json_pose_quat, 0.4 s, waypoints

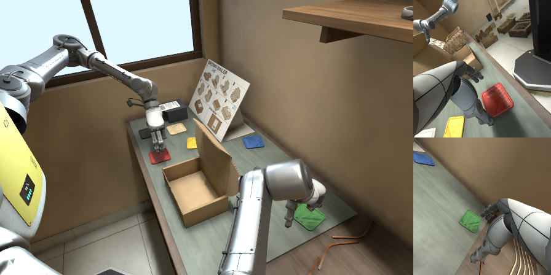R 743 -262 129, 1 1 -100, 98 22 1, 95, tips 10 -4 134, 26 107 136, 7 107 135, -11 43 72. L 485 310 83, 0 -2 -100, 7 100 -2, 95, tips 10 5 134, 26 -107 136, 7 -107 135, -11 -43 71. Base. Camera 362 -557 690, 31 76 -58, 91 -42 -6
{"right": {"position": [0.743, -0.262, 0.129], "rotation": [0.001, 0.625, 0.781, 0.007], "gripper": 0.095, "thumb": [0.010, -0.004, 0.134], "index": [0.026, 0.107, 0.136], "middle": [0.007, 0.107, 0.135], "ring": [-0.011, 0.043, 0.072]}, "left": {"position": [0.485, 0.310, 0.083], "rotation": [0.000, 0.033, 0.999, -0.012], "gripper": 0.095, "thumb": [0.010, 0.005, 0.134], "index": [0.026, -0.107, 0.136], "middle": [0.007, -0.107, 0.135], "ring": [-0.011, -0.043, 0.071]}, "base": [0.000, 0.000, 0.000]}

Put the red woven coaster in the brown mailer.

{"right": {"position": [0.818, -0.233, 0.093], "rotation": [0.005, 0.647, 0.762, 0.004], "thumb": [0.009, -0.004, 0.134], "index": [0.026, 0.106, 0.136]}, "left": {"thumb": [0.009, 0.005, 0.134]}, "base": [0.000, 0.000, -0.001]}
